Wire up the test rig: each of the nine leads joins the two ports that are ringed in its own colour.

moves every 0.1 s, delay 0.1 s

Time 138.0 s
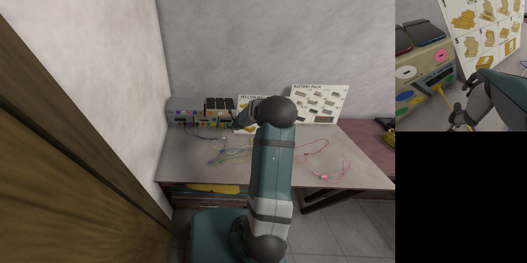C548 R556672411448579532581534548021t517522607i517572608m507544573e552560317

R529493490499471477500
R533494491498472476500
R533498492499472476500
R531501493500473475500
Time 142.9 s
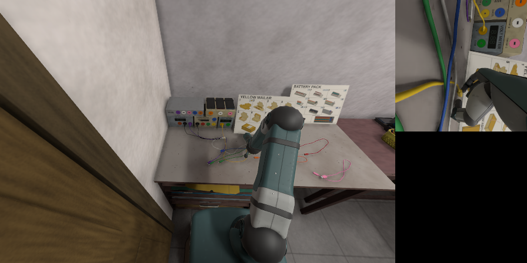C548 R601691401567565535459494591010t517529607i518565608m507543574e569574325

R500500500
hold
R500499500
R499499500t500501500
R494499498
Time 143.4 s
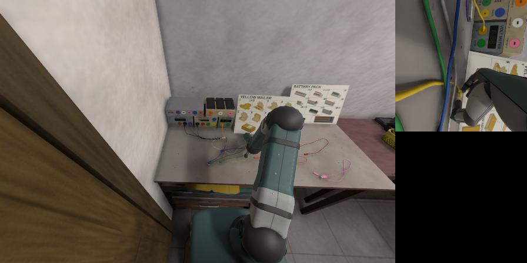C548 R601691401567565535459494591011t517528607i518564608m507543574e569574325

R490500495501499500500t500505500i500495500
R492501496t500505500
R497501499500500500500i500495500
Rt500503500i500495500
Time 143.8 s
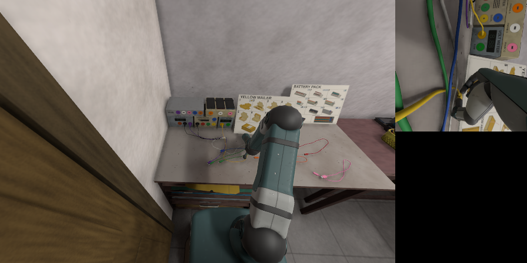C548 R598691400567565536458493590005t517532607i518560608m507543574e568574325

Ri501495500
R501500501t501502500i501495500
Rt501504497i501494496m500500499
Rt501511494i502488493m500500497
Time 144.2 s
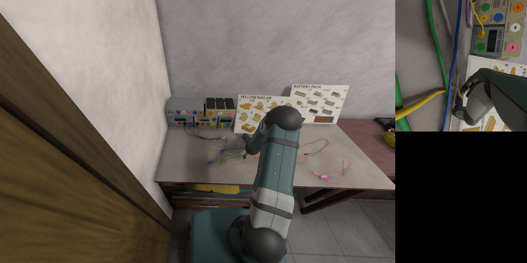C548 R598691400566566536458493590001t517534607i519557609m507543574e568574325

Rt502514492i503486491
Rt501509496i502490495m500500497
Rm500500497
Ri502491495
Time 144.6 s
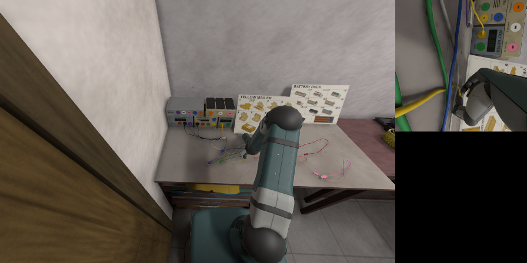C548 R598691400567566536458494590000t518535606i518556608m507543571e568574325

Rt501506497i501494496m500500499
Rt500501499i500500498m500500503
Rt500498500i499505499m499500505
Ri499505499
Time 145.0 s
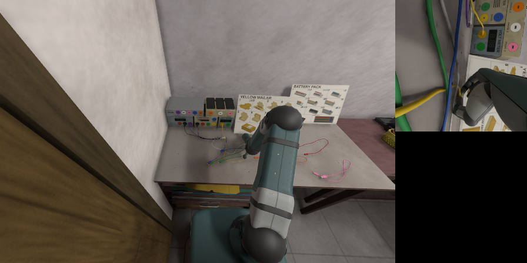C548 R598691400566566536458494590000t518535606i518557608m507543570e568574325

Rt500497501i499505500
Ri500502500
R501499500
R502499501
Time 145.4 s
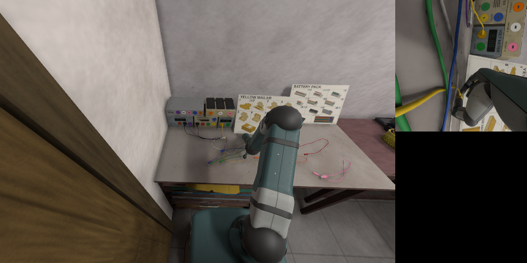C548 R598691400567566536458494590006t517532606i518562608m506543574e568574325

R503500501
R504500502500501500500t500505500i500495500
R504500502
R503500501i500495500
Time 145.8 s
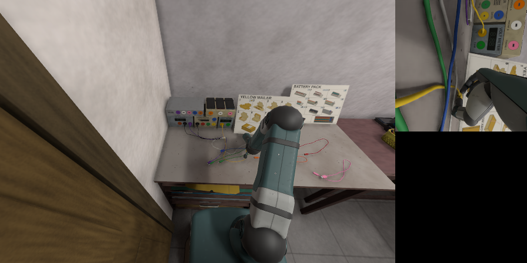C548 R600691401567566535459494591003t518534607i518560608m506543574e568574325

R502501500t500498499i500499499
Rt501505496i502493496m500500499
Rt502513492i503486491m501500497
R500501500t502518490i503483489
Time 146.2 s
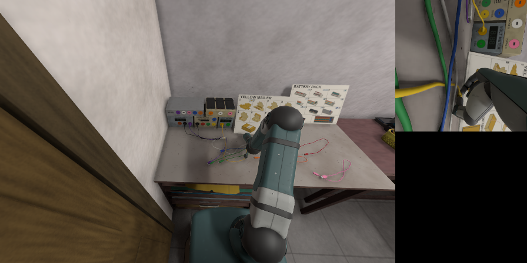C548 R601691401567566535459494591001t518535606i519558608m506543573e569574325

Ri503483489m500500497
Rm500500497
Rt503517490m500500497
Ri503482489m500500497
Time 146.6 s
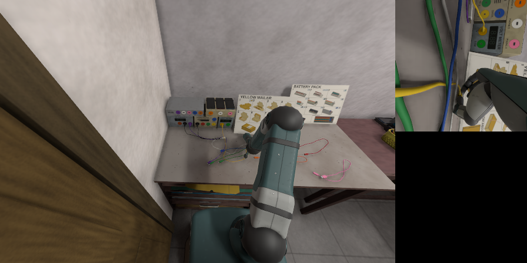C548 R600691401567566535459494591000t517536606i519557608m506543569e569574325

R500499500t503518489m500500497
R499492500
R496483501499498499500m500500497
R484470504496493495500
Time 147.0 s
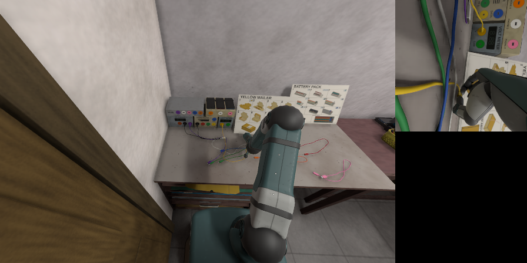C548 R600689401567566535459494591000t517536606i519557608m506543566e568573324

R469463508492487490500
R454467511488480486500i503482487m500501499
R443477513486476483500
R438484515487474483500
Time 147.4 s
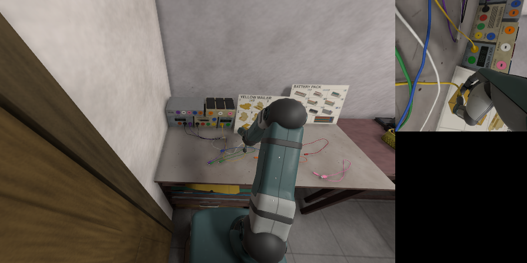C548 R586676405568560542441512580000t517536606i519557608m506544564e561563319

R437487515488474484500
R436491514489473484500
R436498511489472484500
R436507508489471483500
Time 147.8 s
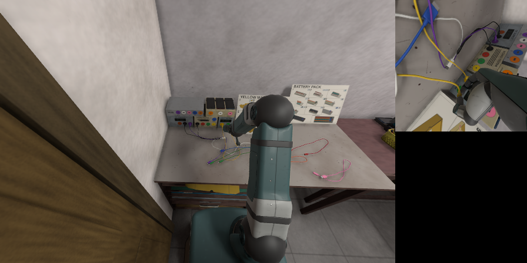C548 R561671411563552557422540549000t517536606i519557608m506544563e549559316

R439515506489471483500
R446521512490473484500
R456523521492478487500
R472519524495486492500
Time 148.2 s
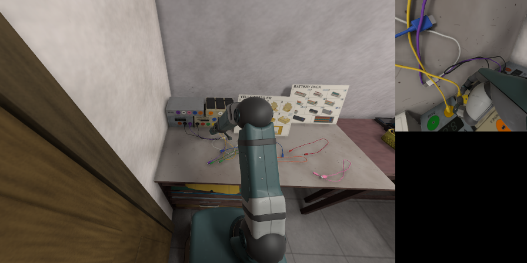C548 R538678416550548572423563510000t517536606i519557608m506544563e539563320

R486512521
R495505512
R499501504500500500500
hold
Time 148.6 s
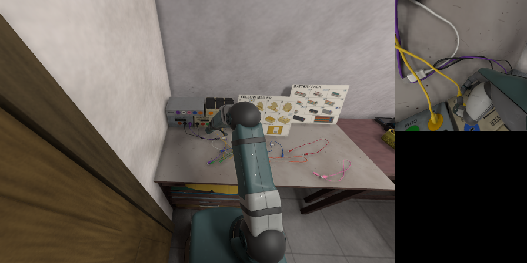C548 R533682423546548574426567502000t517536606i519557608m506544563e536571326

hold
R499500502499500500500
R498500505497500500500
R499500506497500499500
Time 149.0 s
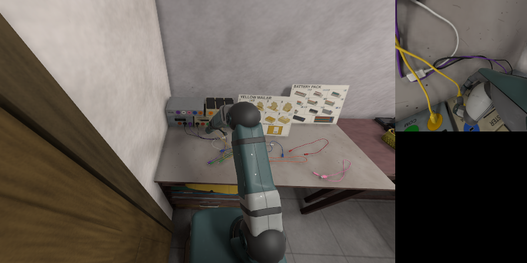C548 R532682424546549574426567501000t517536606i519557608m506544563e536571326

R500500506
R500501504499500500500
R500500504
R500500505
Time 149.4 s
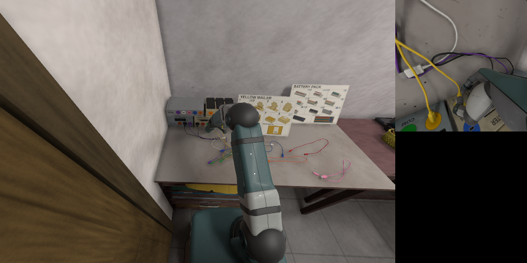C548 R532682426546551573426568499000t517536606i519557608m506544563e536573327

R500499505
R500499504
hold
R500500502
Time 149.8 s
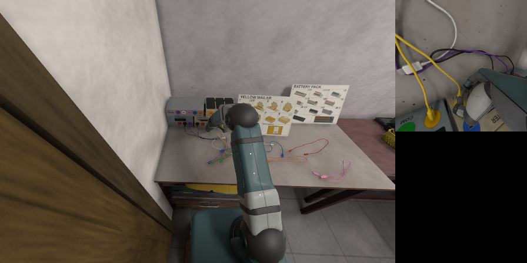C548 R532682427546551573426568499000t517536606i519557608m506544563e536574328

hold
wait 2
R500500503
R500500504
R500500506
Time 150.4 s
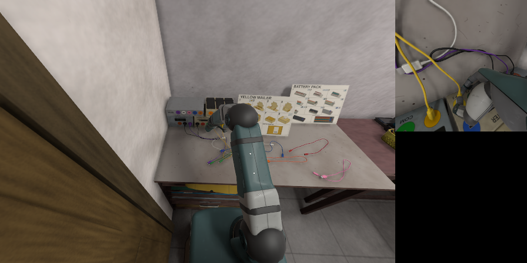C548 R532682428546551573427568499000t518536606i519557608m506544563e536574328

R500500506
R500500506
R500500507
R501501508500500500500
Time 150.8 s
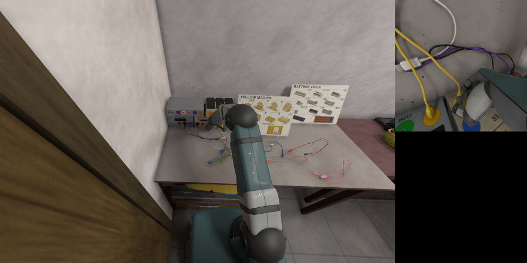C548 R532682429546551573427568499000t519536606i519557608m506544563e536575329

R501500508
hold
R500500503
hold
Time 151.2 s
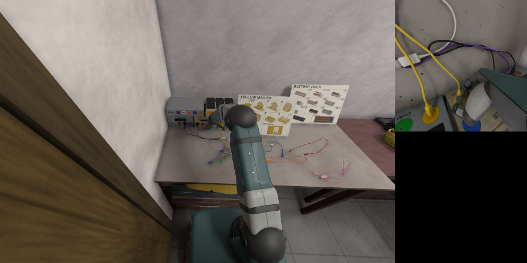C548 R532682431546551573427568499000t519536606i519557608m506544563e536576330

hold
hold
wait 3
R500500503
R500500505
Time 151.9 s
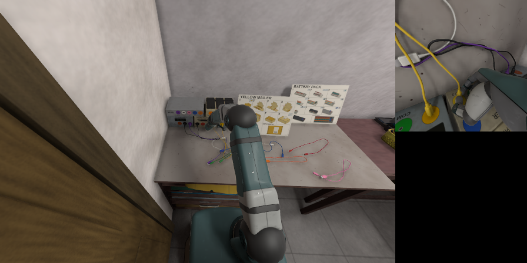C548 R532682431546551573427568499000t519536606i519557608m506544563e536576330

hold
hold
hold
R501500505
R501500506
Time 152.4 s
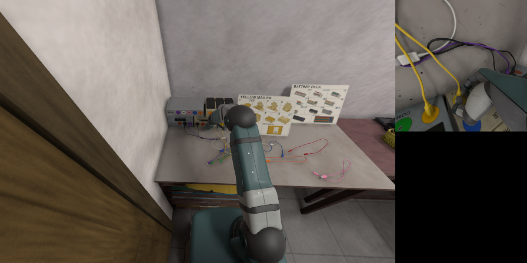C548 R532682432546551573427568499000t519536606i519557608m506544563e536577330

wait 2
R500500505t500514492i502486492m500501499
R500500503t500505498i501495498m500501500
R500500502t500499500i500501500m500499500
R500500499t500497500i500503500m500499501
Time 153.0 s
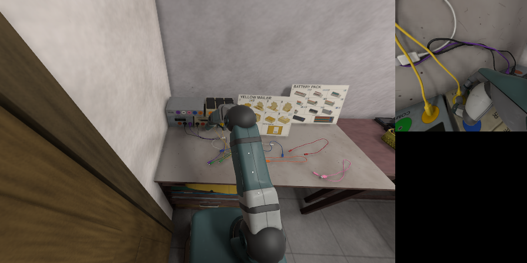C548 R532682432546551573427568499000t519536606i520557608m506545563e536577330

R498497493500501501500t499495500i499506500
R496494486500503503500t500499500i500501500
R495489478500511508500t499494500i499507500m500500501
R496486475499519515500t499493500i499508500m500499505
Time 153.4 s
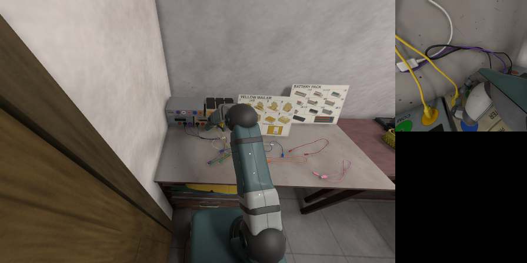C548 R531680428547552571425566502005t519532606i519561608m506544564e536574328

R499487479499525519500t498493500i498508500m500499507
R502490485499528520500m500499507
R506493489499529521500m500500506
R510494490500529521500
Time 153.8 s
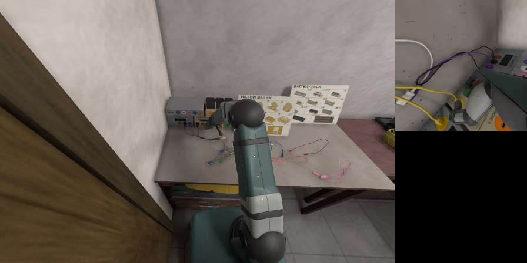C548 R531677420553564555416548526015t518525606i517569608m506543570e536566323

R513496489501529521500m500501502
R515496488501529521500
R518498486501529521500
R520499486502529520500
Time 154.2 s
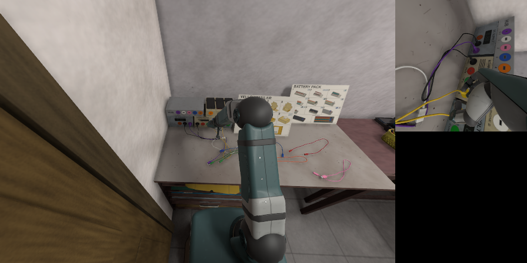C548 R536675414549581532426520564016t517525606i517569608m506543574e539562320

R521501487501529520500
R521502488501529521500
R520505490500529521500
R520508492499529521500
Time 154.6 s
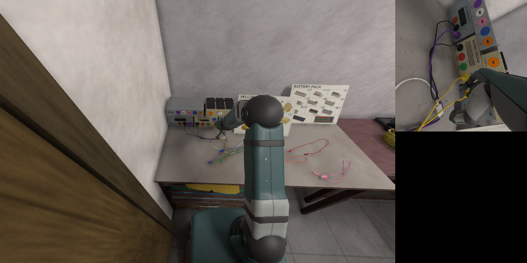C548 R543676408535592518450502587016t517525606i517569608m506544574e543559317

R519510495498528521500
R518511497497528520500
R516512498497527519500
R515512498497526518500
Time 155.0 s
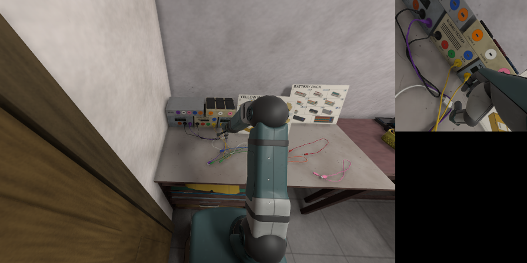C548 R550680405509600505494496600016t517525606i517569608m506544574e548560318

R511510499498520514500
R507507499498513509500
R504503500499506504500
hold
